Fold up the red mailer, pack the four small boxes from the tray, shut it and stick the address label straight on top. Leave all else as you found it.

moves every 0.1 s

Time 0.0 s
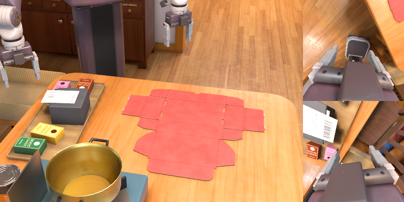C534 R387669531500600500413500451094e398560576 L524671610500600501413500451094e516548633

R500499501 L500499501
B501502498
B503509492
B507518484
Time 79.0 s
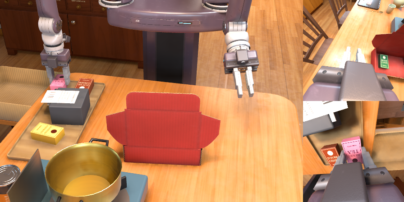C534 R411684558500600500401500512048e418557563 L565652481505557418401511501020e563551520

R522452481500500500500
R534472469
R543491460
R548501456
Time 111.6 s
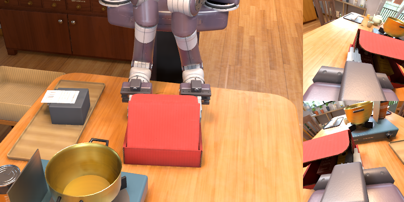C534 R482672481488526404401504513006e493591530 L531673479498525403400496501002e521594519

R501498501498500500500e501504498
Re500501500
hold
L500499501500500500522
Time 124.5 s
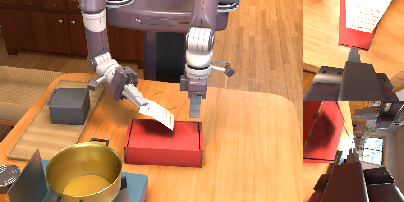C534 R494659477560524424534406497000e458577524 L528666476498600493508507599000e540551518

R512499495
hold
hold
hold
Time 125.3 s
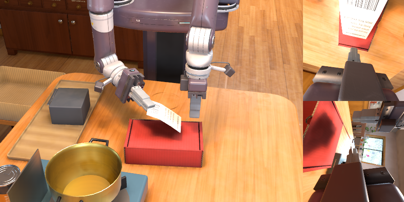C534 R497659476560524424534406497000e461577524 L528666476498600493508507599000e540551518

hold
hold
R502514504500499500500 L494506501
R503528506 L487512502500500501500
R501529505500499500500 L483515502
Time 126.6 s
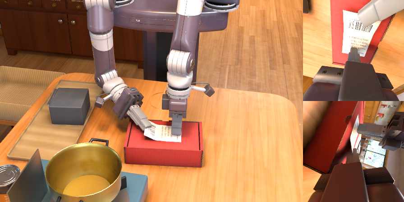C534 R494679477558533425547412497000e460591522 L516683477498600493508507599000e530566513

R500497501
R499496501
R496494500e496494497 L499504501e500505498
R485492501 L495498502e498499501
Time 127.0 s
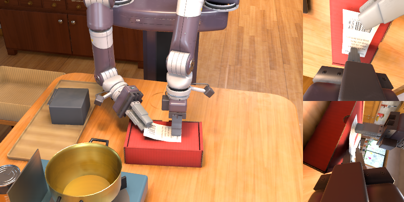C534 R493677478557533425547412497016e460589522 L516684477498600493508507599000e530566513

R471490502 L488492502e495495504
R460482504 L478491503500500502500e490497505
R454474506 L472496504e486503505
R453470511 L480505504
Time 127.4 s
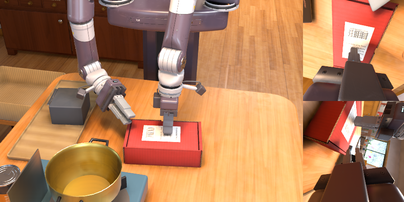C534 R478670479557533425547412497016e445582525 L507682477497600493507507599000e526565515

R455471516 L492511502
R457472521 L499508500
R458473523500500499500 L499504500
R458474524 L495498501
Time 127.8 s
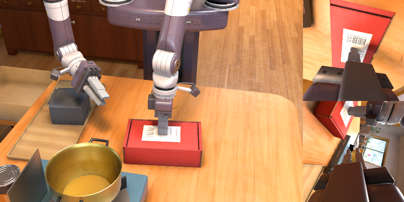C534 R459659487557533425547412497016e428571535 L505683478497600493507507599000e524568515

R460476523 L488492502
R475484515 L479492502
R492492507 L474497503
L482506503500500501500
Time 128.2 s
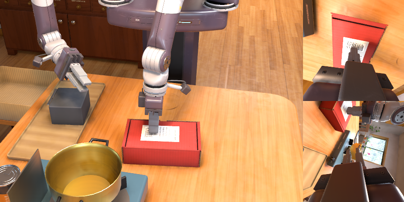C534 R447652494557533425547412497016e419565544 L497682478497600493507507599000e520568517

R502499500 L492511501
L499509500
hold
hold
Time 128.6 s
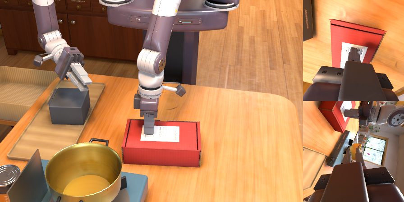C534 R448652494557533425547412497016e420565544 L495683478497600493507507599000e519570517

hold
hold
L506482502500500501540
L514460505500500502540
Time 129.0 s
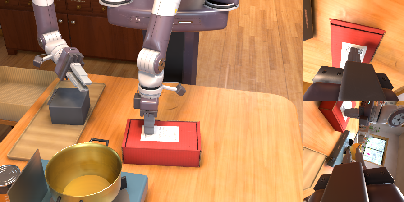C534 R448652493558533425547412497016e419565544 L496681479497600494507507600012e519568518

L532456510499500501538
L549465516
L556473519
L557475518
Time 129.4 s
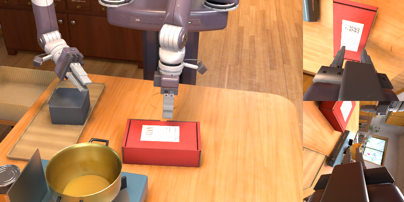C534 R448652494558533425547412497016e419565544 L509668483496600492507508599050e531550522

L558475518
L558475519
L558476519
L555477518
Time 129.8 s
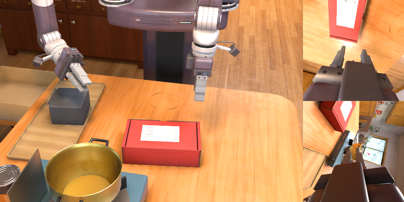C534 R448652493558533425547412497016e419565544 L532658490495600492507508599050e546538528

L536485513
hold
L503499502
hold
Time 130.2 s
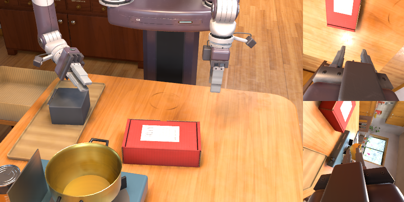C534 R448652493558533425547412497016e419565544 L544653494496600493507507599050e551534531

hold
hold
hold
hold
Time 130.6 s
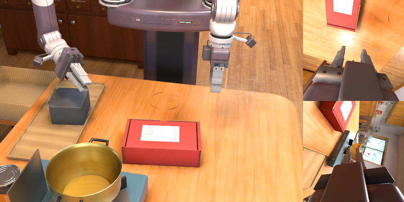C534 R448652493558533425547412497016e419565544 L544653494496600493507507599050e551534531

hold
hold
hold
hold
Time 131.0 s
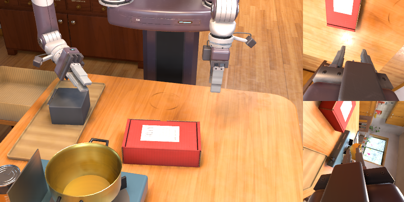C534 R448652493558533425547412497016e419565544 L544653494496600493507507599050e551534531

hold
hold
hold
hold
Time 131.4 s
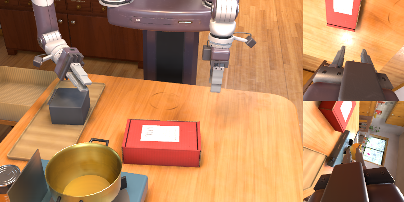C534 R448652493558533425547412497016e419565544 L544653494496600493507507599050e551534531

done
